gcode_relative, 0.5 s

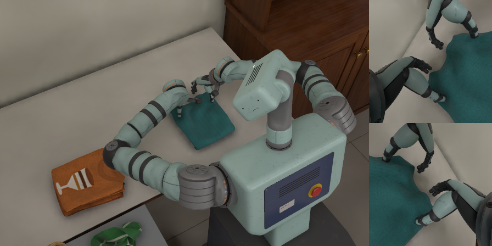R 554 -65 37, -7 0 -100, 92 38 -7, 71, tips 13 -2 104, 18 81 105, 4 81 105. L 554 45 35, -7 0 -100, -92 37 7, 70, tips 13 3 105, 18 -81 106, 3 -80 106. Base. Camera -353 551 1331, 51 -30 -80, -50 -87 1

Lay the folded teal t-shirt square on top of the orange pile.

T1 G91 G1 X-0.8 Y0.6 Z-20.3
T2 G91 G1 X-0.9 Y0.2 Z-19.9
